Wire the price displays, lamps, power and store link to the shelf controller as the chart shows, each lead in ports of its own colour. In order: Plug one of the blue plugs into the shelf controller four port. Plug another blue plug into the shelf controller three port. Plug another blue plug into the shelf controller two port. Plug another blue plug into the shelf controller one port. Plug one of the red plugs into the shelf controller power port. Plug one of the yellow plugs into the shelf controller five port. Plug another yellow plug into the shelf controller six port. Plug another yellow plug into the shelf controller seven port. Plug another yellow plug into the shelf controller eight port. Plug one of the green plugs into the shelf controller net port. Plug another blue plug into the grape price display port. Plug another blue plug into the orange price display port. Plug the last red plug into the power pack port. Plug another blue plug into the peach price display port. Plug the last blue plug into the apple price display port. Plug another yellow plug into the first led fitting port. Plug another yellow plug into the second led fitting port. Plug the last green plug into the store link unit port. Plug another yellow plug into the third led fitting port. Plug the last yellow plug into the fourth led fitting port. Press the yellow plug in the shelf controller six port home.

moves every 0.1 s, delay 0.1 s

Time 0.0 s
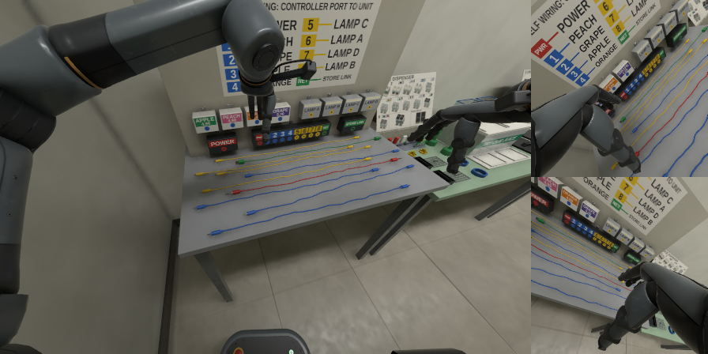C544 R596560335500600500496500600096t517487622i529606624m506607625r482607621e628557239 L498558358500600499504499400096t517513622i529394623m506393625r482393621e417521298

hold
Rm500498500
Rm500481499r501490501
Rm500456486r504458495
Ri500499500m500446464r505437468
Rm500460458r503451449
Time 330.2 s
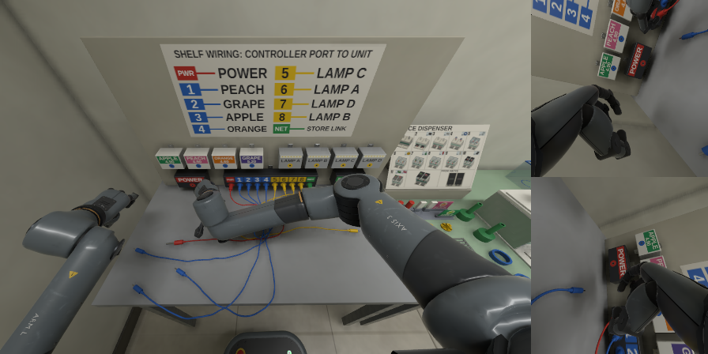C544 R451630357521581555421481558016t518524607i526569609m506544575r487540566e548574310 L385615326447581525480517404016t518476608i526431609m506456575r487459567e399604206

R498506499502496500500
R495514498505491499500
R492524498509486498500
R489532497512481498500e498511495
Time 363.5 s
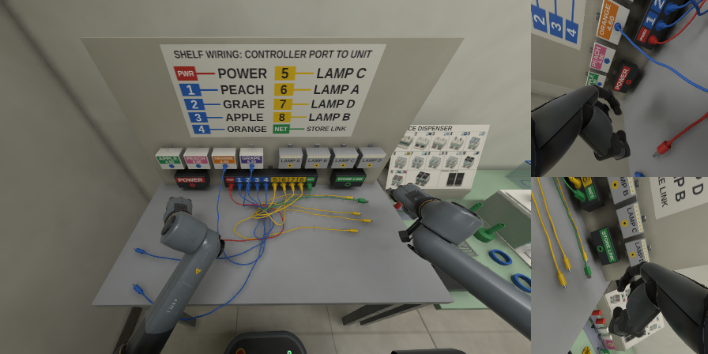C544 R614620341552581528475483595015t517524608i526569609m506543574r487540566e622578219 L426626325446584504522519404016t517477608i526432609m506456575r487460566e426623224

L486511488500483495500
L491507492500489497500
L495503496500494499500
hold
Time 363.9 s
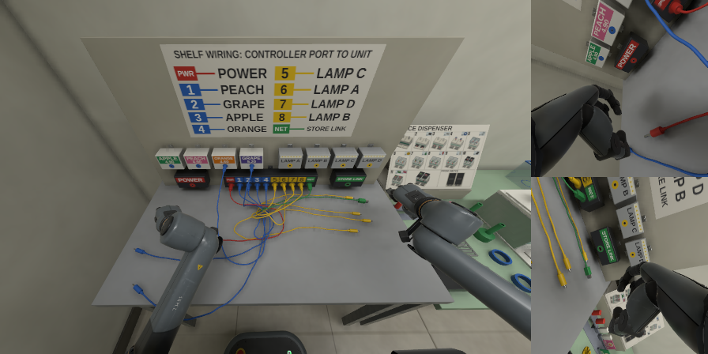C544 R614620341552581528475483595015t517524608i526569609m506543574r487540566e622578219 L421630320452587493544517412016t517477608i526432609m506456575r487460566e432624222

hold
hold
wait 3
L500507500499500503500
L500515500498501508500
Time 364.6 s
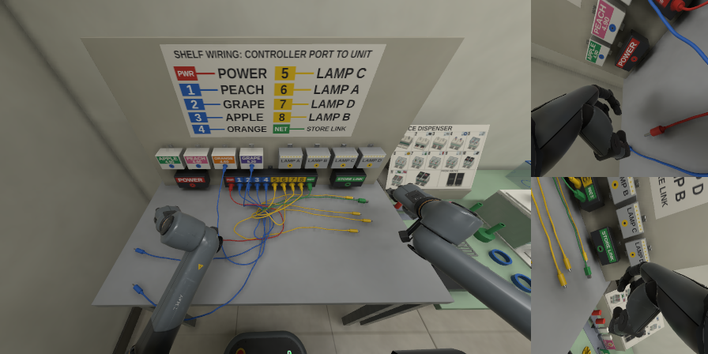C544 R614620341552581528475483595015t517524608i526569609m506543574r487540566e622578219 L420630320452587492545517412016t517477608i526432609m506456575r487460566e433624222

L501526500497501514500
L501536500496501518500
L500537500496501518500
L500533500497501515500
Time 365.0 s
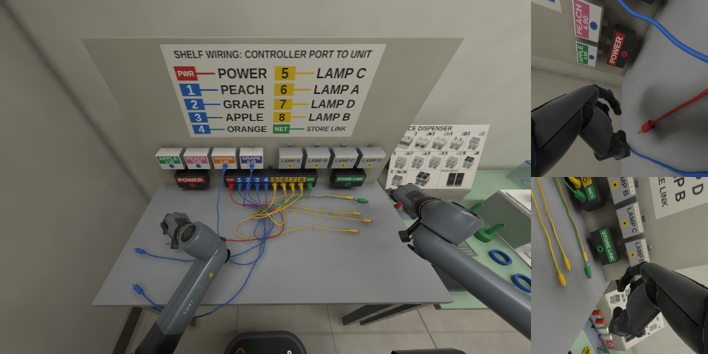C544 R614620341552581528475483595015t517524608i526569609m506543574r487540566e622578219 L420641319436576489540521411016t517477608i526432609m506456575r487460566e430624221

L500526500499501509500
L500520500499500504500
L500513500
L500507500
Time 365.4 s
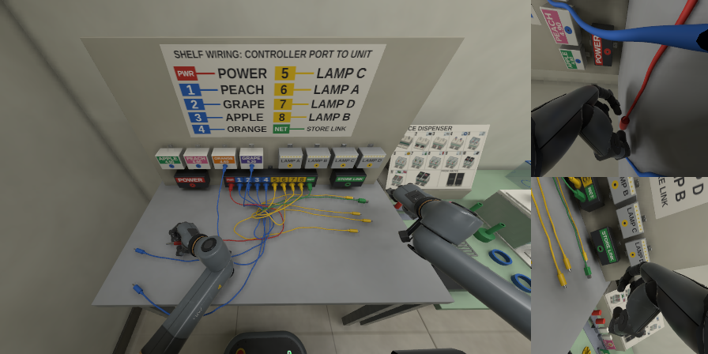C544 R614620341552581528475483595015t517524608i526569609m506543574r487540566e622578219 L420652319425564487535524409016t517477608i526432609m506456575r487460566e429624222

L500504500
Lt502500500
L499502500
Lt504500500
Lt504500501
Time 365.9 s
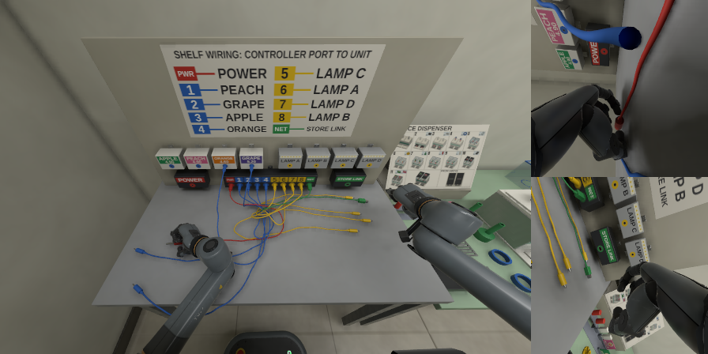C544 R614620341552581528475483595015t517524608i526569609m506543574r487540566e622578219 L420654319424564487536523409015t515476607i526432609m506456575r487460566e429624222

Lt504500501
Lt505501501
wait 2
Lt502495500i499505500
hold
Lt501496500i499505500
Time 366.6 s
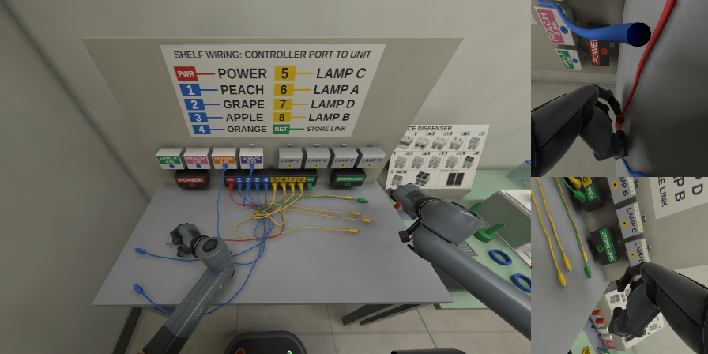C544 R614620341552581528475483595015t517524608i526569609m506543574r487540566e622578220 L420654319425564487535523409012t516474607i526434609m506456575r487460566e429624222

Lt501498500i499505500
Li499505500
Lt502498501i500505500
Lt501497501i499505500
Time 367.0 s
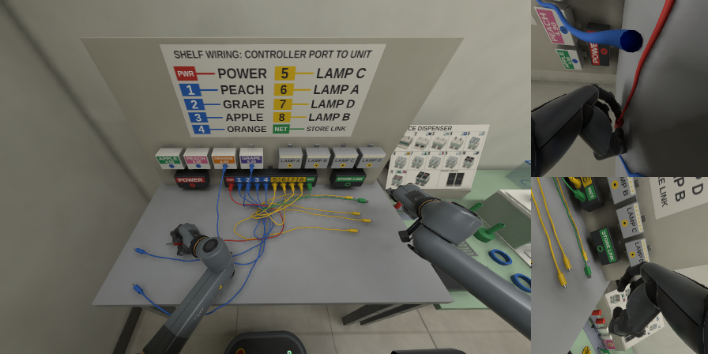C544 R614620341552581528475483595015t517524608i526569609m506543574r487540566e622578219 L420654319425564487536523409006t516471607i525440609m506456575r487460566e429624222

Lt501496500i499505500
Lt502497498i500503498
Lt502490495i499510494m500500497r500500498
Lt503483491i499517488r500500497
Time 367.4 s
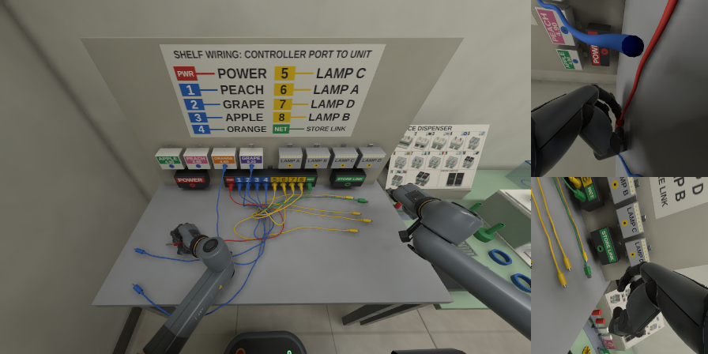C544 R614620341552581528475483595015t517524608i526569609m506543574r487540566e622578219 L420654320424564487536524410004t517469607i525442609m506456575r487460566e429624222

Lt503482491i498518487m500500497r500500497
L500500499t504481492i499520487m500500497r500500497
L500497499m500500497r500500497e496499501
L499493500m500500497r500500497
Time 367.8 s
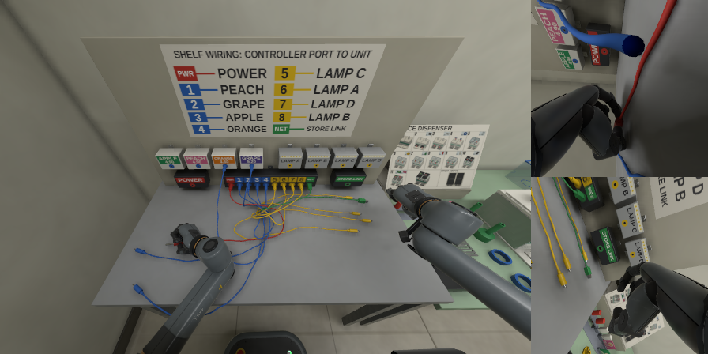C544 R614620341552581528475483595015t517524608i526569609m506543574r487540566e622578219 L420654319425564487536523410001t515467606i525442610m506456570r487460562e429624222

L499490500t505486494i499517488m500500497r500500497
L500491500t505490496i499513491m500500497
Lt504493498i499511493m500500497r500499497
Lm500500497
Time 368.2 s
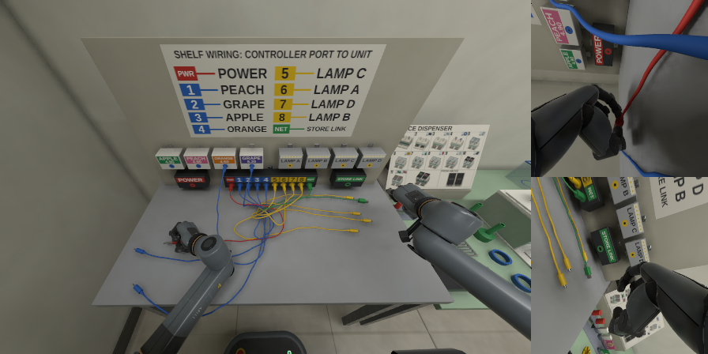C544 R614620341552581528475483595015t517524608i526569609m506543574r487540566e622578219 L420651319425564487536523409002t515467607i525442610m506456566r487460559e428623222

L500499500m500499498
Lm500499498r500498499
hold
hold
L500493502
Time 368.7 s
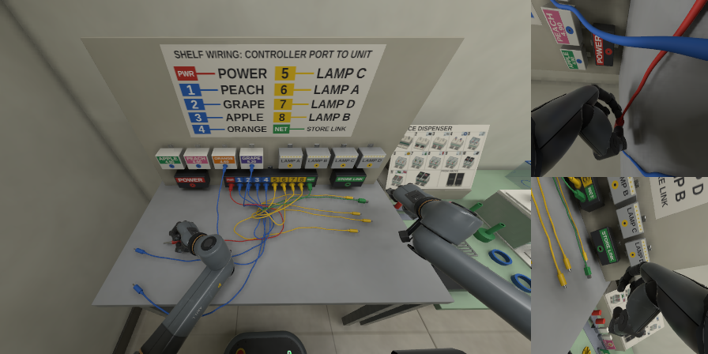C544 R614620341552581528475483595015t517524608i526569609m506543574r487540566e622578219 L420650319425564487536523409002t516468607i525442610m506455563r486458556e428623222

L500485504
L500475507500501500500
L500468510499502500500
L500468512497504498500
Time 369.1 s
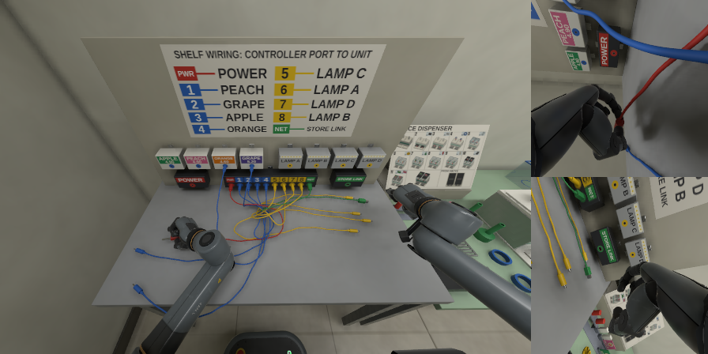C544 R614620341552581528475483595015t517524608i526569609m506543574r487540566e622578219 L420644321424564487535523409003t516468607i525443610m506455563r486457556e428624224

L500475512494507497500t503490496i499513491
L499484512490511496500t503488495i499515489
L499492512487515494500t504486494i499516488
L499496513486517492500t504484493i499518487
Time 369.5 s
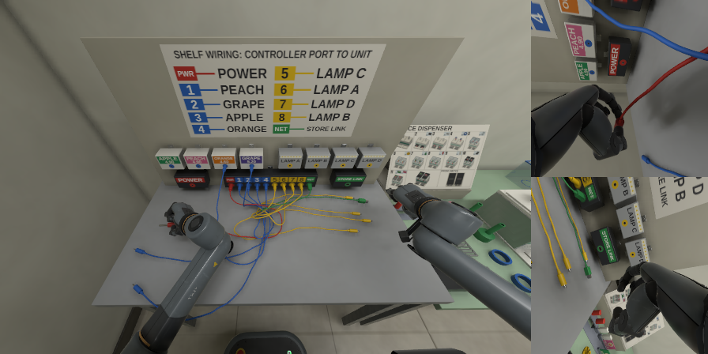C544 R614620341552581528475483595015t517524608i526569609m506543574r487540566e622578219 L420633327426567489526513404002t516468607i525443610m506455563r486457556e428624229

L499499514485518492500t504482492i498520485e490497512
L499501513485519493500t505481491i499520484
L499501513487520493500
L500501513489520493500
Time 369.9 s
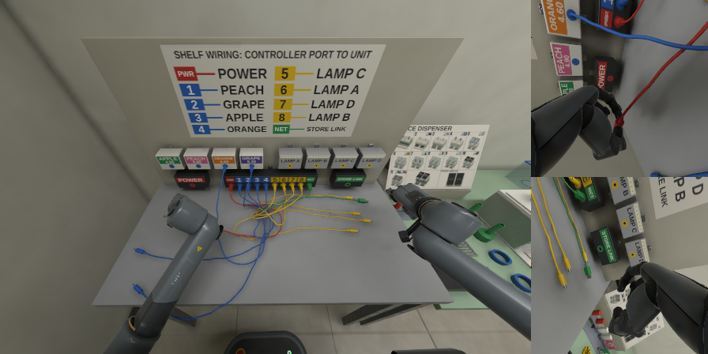C544 R614620341552581528475483595015t517524608i526569609m506543574r487540566e622578219 L419633333432573493499489401002t515467607i525443610m506455563r486457556e424623234

L499501512491520495500
L499501511494521496500
L499501510496521497500
L499502510499522498500
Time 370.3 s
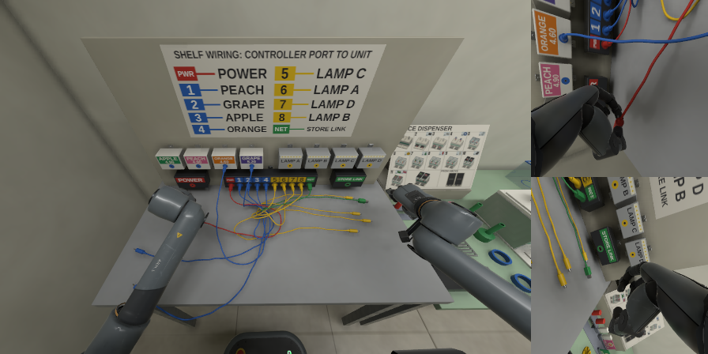C544 R614620341552581528475483595015t517524608i526569609m506543574r487540566e622578219 L419634339438578503466477409002t515467607i525443610m506455563r486457556e419621238

L499502510502522499500
L499502509504522500500
L499502508506523500500
L499502508508524500500
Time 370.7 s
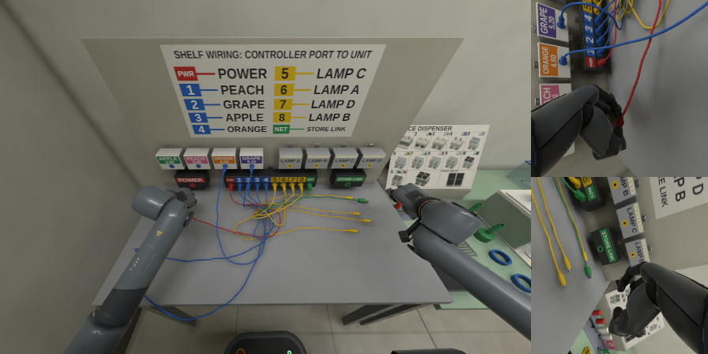C544 R614620341552581528475483595015t517524608i526569609m506543574r487540566e622578219 L419634343443579521441478422002t515467607i525443610m506455563r486457556e412618235

L499502508510524500500
L498503508511524500500
L497504509510524500500e477484490
L497505510509523500500
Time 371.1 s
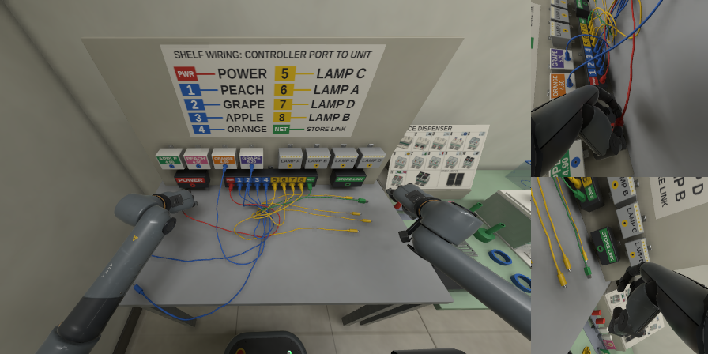C544 R614620341552581528475483595015t517524608i526569609m506543574r487540566e622578219 L419635349457573554414487450002t515467607i525443610m506455563r486457556e402612229

L498506512509520500500
L497507516507515500500t506482492i498521483
L497509519505511500500
L498511522503507500500
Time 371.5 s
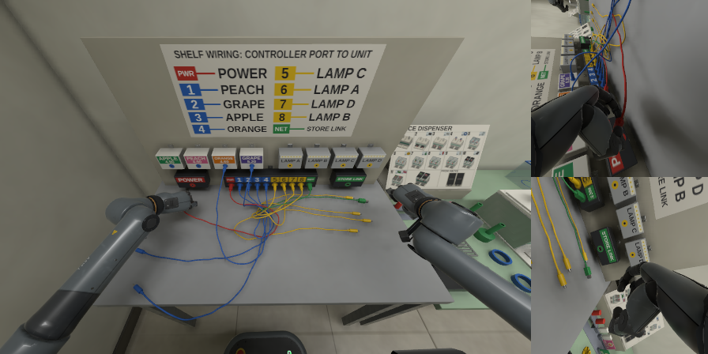C544 R614620341552581528475483595015t517524608i526569609m506543574r487540566e622578219 L419636354474565572404491473002t515467607i525443610m506455563r486457556e394605230

L499512523
L499509519
L500506512
L500502505t506484493i499519484
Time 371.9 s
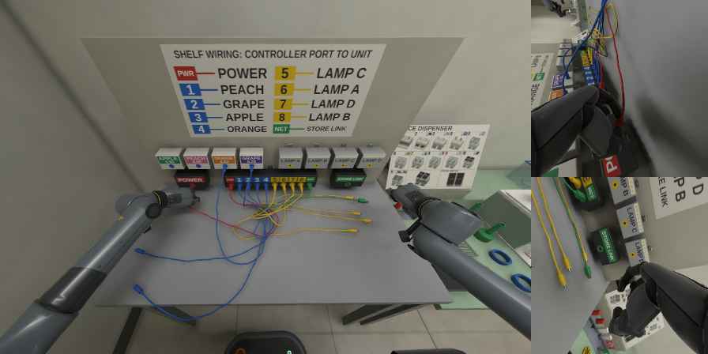C544 R614620341552581528475483595015t517524608i526569609m506543574r487540566e622578219 L418641364480562576402492481002t515467607i525443610m506455563r486457556e393604238

Lt505488496i499516488
Lt505493498i499512491m500499499r500499499
L500500500t504494498
Lt503493498
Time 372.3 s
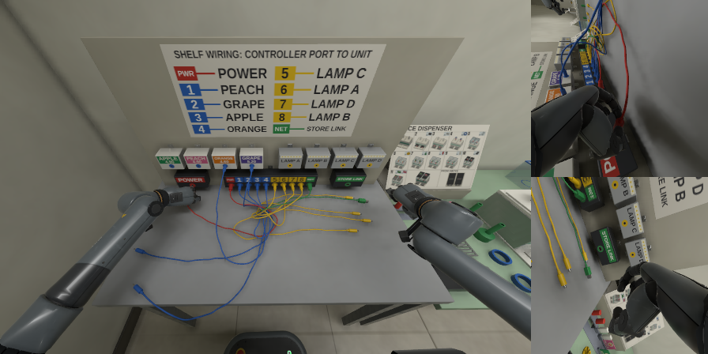C544 R614620341552581528475483595015t517524608i526569609m506543574r487540566e622578219 L418642366480562576402492481002t516468607i525443610m506455563r486457556e393604240

Li499511492m500500501r500501501
hold
hold
L499502503496502500500
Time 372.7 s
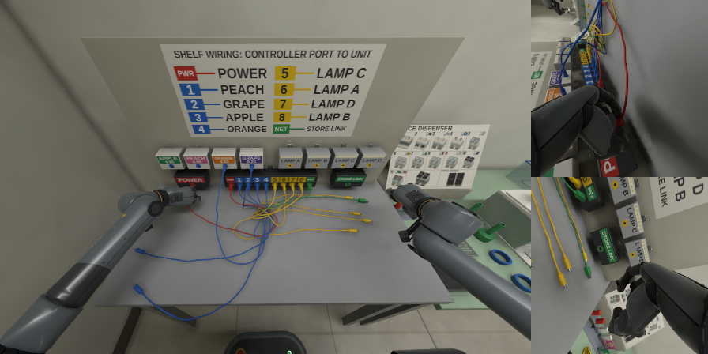C544 R614620341552581528475483595015t517524608i526569609m506543574r487540566e622578219 L418642366480562576402492481004t517469608i525443609m506454563r486457556e393604240

L498504507492504500500
L498502508494503500500t502490497i499512492
L499500506
L500499504t501491497i499511492
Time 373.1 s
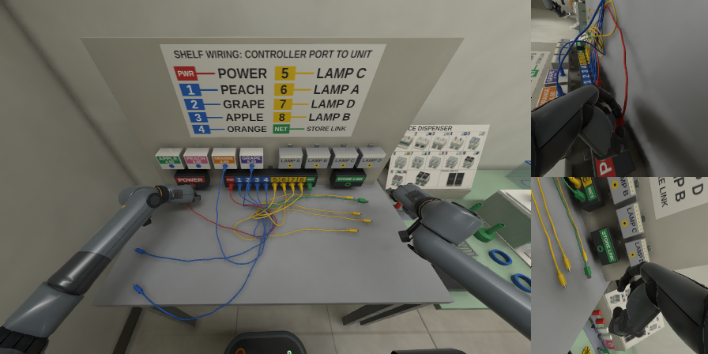C544 R614620341552581528475483595015t517524608i526569609m506543574r487540566e622578219 L418643368483567572401491486004t517469608i525443609m506454563r486457556e392602245

L500499504
L501499505
L501499505
hold
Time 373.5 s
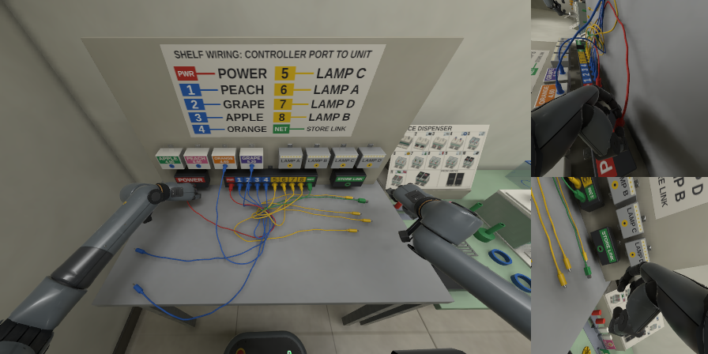C544 R614620341552581528475483595015t517524608i526569609m506543574r487540566e622578220 L418643371483568572401491486004t517469607i525443609m506454563r486457556e393602248

hold
hold
hold
hold
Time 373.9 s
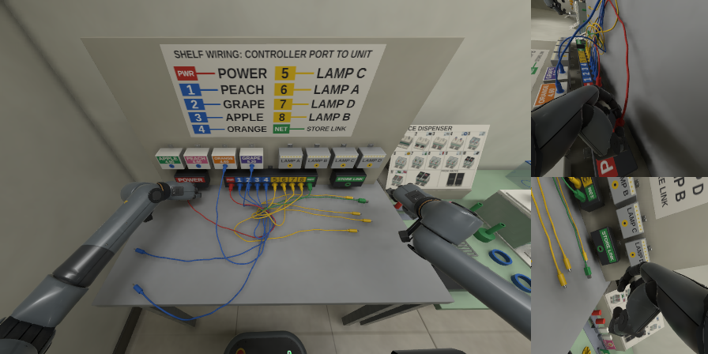C544 R614620341552581528475483595015t517524608i526569609m506543574r487540566e622578219 L418643371483568572401491486004t517469607i525443609m506454563r486457556e393602248

hold
hold
L501500503
L501500506501501500500
L501500508
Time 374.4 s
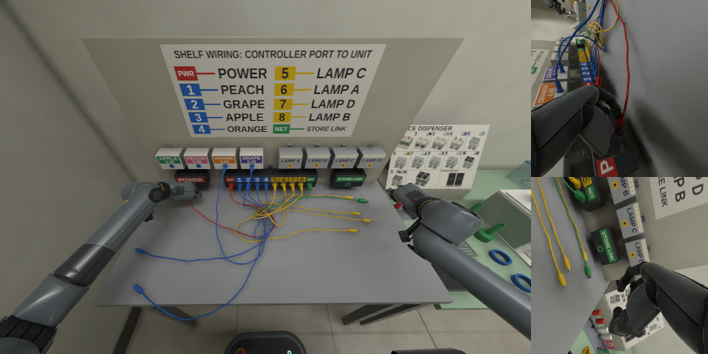C544 R614620341552581528475483595015t517524608i526569609m506543574r487540566e622578219 L418643372483567572401491486004t517469607i525443609m506454563r486457556e393602249

L501499509501500500500t501490497
L500499510501500500500t501487496i499512492
L499500510t502485495i499514491
L499499510t503483493i499515490
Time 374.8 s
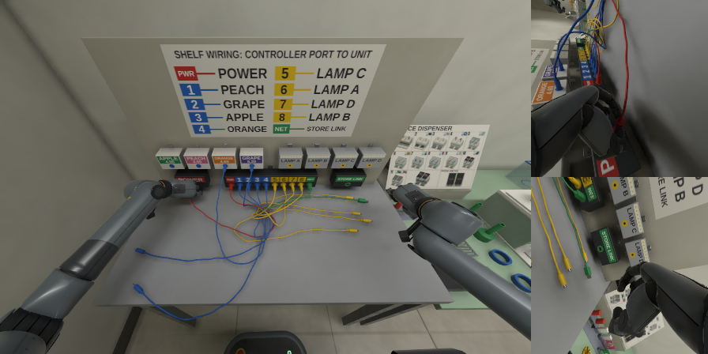C544 R614620341552581528475483595015t517524608i526569609m506543574r487540566e622578219 L418643375484567573401491486004t516470608i525444608m506454563r486457556e394602251

L498499510t504481491i499517488
L498499510t504479490i498519486
L499499512
hold
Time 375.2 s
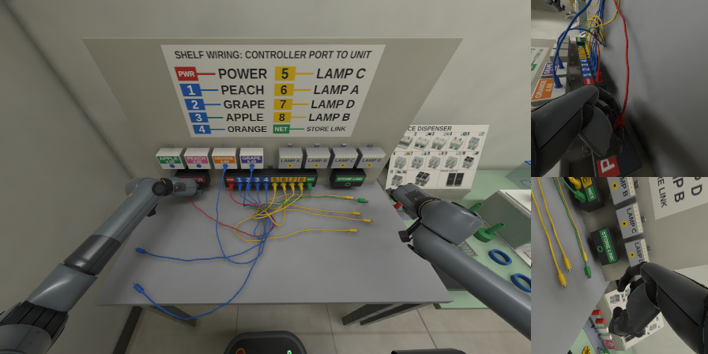C544 R614620341552581528475483595015t517524608i526569609m506543574r487540566e622578220 L418643377484567573401491487004t516469607i525444608m506454563r486457556e394602255

hold
hold
hold
hold
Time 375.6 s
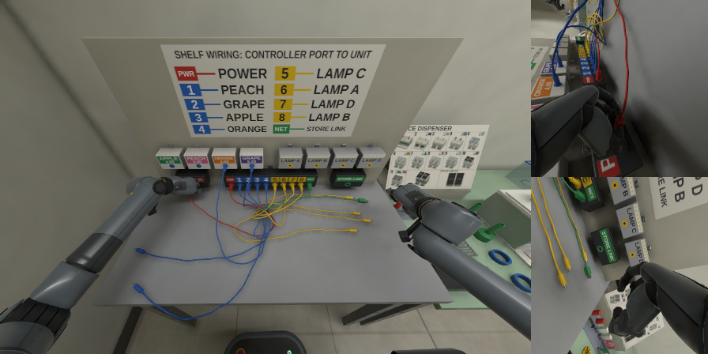C544 R614620341552581528475483595015t517524608i526569609m506543574r487540566e622578220 L418643378484567573401491486004t515469607i525444608m506454563r486457556e395602255

hold
L499499503t502489496i499510494
L499499500t501500500i500501500
L500499500t500501500i500499500
L500500500501500500500t500502500i500498500
L500500497502499500500t500503500i500498500
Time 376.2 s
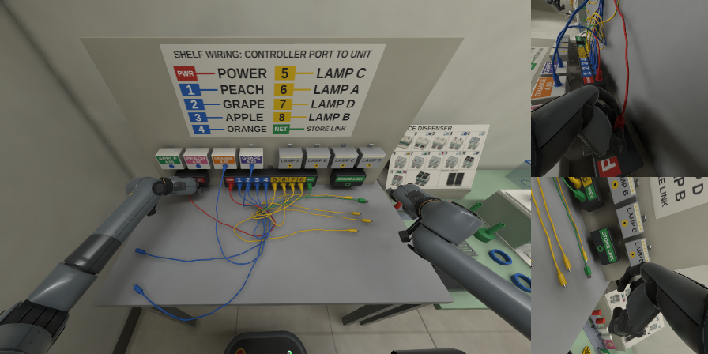C544 R614620341552581528475483595015t517524608i526569609m506543574r487540566e622578219 L418643377484566573401491486005t515470607i525443608m506454563r486457556e395602254

L499500494503498500500t500503500i500498500
R499500500 L499499493503497500500t501505500i501492500m500501504r500501504
L500499493503497500500t502502500m500500506r500501505
L500499496t501500500m500500506r500501505
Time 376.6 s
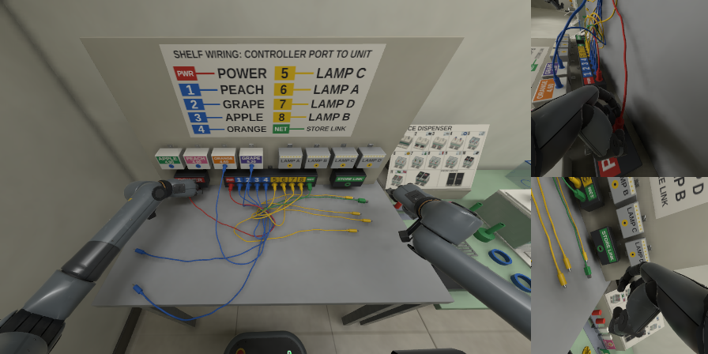C544 R614620341552581528475483595015t517524608i526569609m506543574r487540566e622578219 L418643376482564575402491484010t515473607i525440608m506454563r486457557e394603250

Lt501499500m500500506r500501505
L500500500m500501505r500501505
Lm500501504
R501500500 L501500500
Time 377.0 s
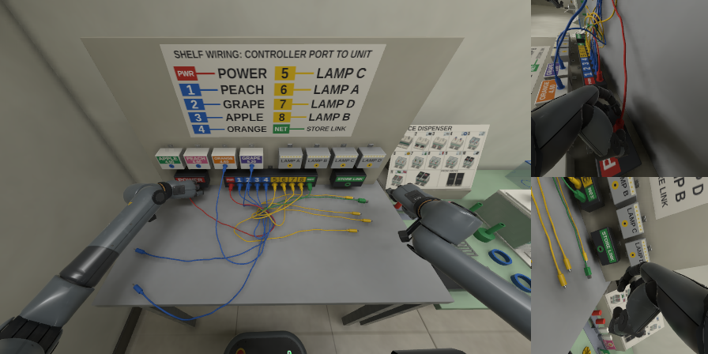C544 R613620341552581528475483595015t517524608i526569609m506543574r487540566e622578219 L418642375481562576402492482014t517475607i526433609m506455572r487459565e394603248

Lr500500501
hold
hold
L500499501
L500499502501501500500
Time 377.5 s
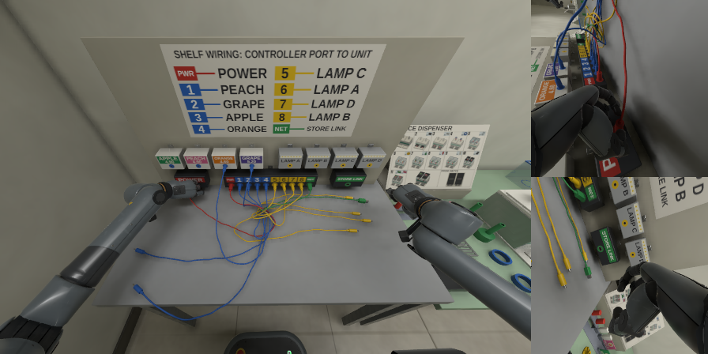C544 R614620341552581528475483595015t517524608i526569609m506543574r487540566e622578219 L418642375481562576402492482013t517474607i526433609m506456574r487459567e395604248

L500499502
hold
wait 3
Lt500495500i499504500
hold
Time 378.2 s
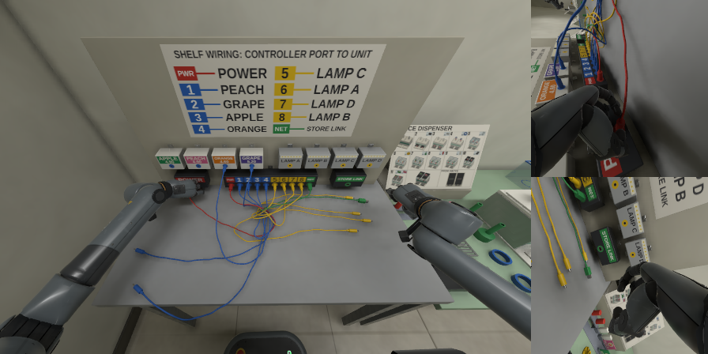C544 R614620341552581528475483595015t517524608i526569609m506543574r487540566e622578219 L418642375481562576402492483013t517474607i526433609m506456574r487459567e395603249

Li499504500
Li499504500
Lt500499500i499504500
Lt500503500i499505500
